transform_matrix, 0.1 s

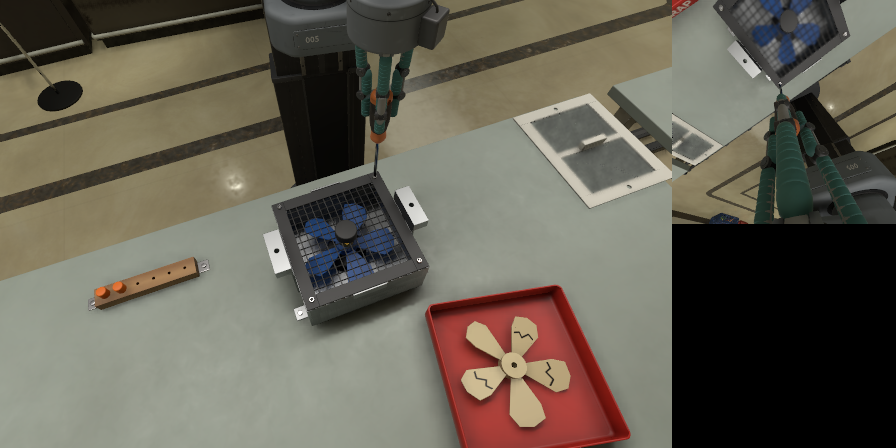R 368 57 253, 0 0 -100, 30 -95 0, 33. Base. Camera 807 -63 687, -50 4 -86, 15 99 -4
matrix: 0.954 0.301 0.001 0.368 0.301 -0.954 -0.003 0.057 0.000 0.003 -1.000 0.253; gripper: 0.033
base: 0.000 0.000 0.000

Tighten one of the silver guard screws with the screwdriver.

matrix: 0.675 0.737 0.003 0.368 0.737 -0.675 -0.002 0.055 0.000 0.003 -1.000 0.253; gripper: 0.024
